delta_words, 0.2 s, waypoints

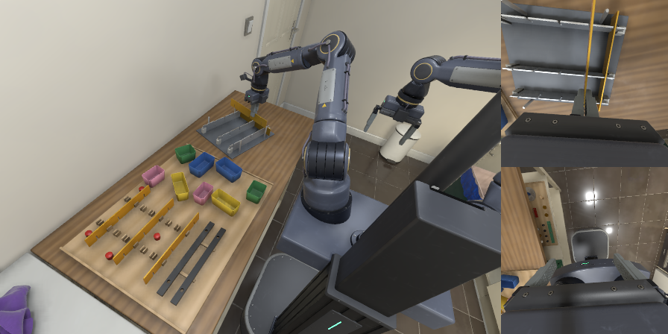R 525 411 644, 0 100 0, 90 0 -43, 110. L 102 587 951, 0 100 0, 68 0 73, 2. Base. Camera 695, 10 70 71, 99 -15 0

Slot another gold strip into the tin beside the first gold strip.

R right 0 tipaway 0 L down 13 close 2 B500500500
